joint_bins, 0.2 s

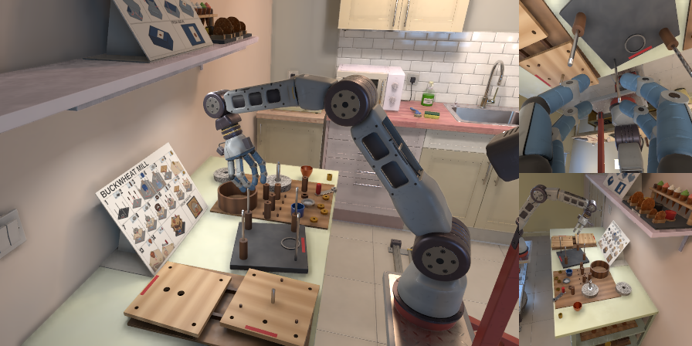R joints 13 33 72 4 103 100, 804 -104 260, -44 17 -88, -39 -92 2, 34, tips 19 -25 147, 18 25 147, -18 25 147, -18 -25 147. Torso joints 388. Base. Camera 550 812 746, 22 -88 -43, -97 -25 1

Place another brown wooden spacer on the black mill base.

145 125 134 122 109 126 69 128 128 128 128 128 128 128 128 128 128 128 128 128 128 128 128
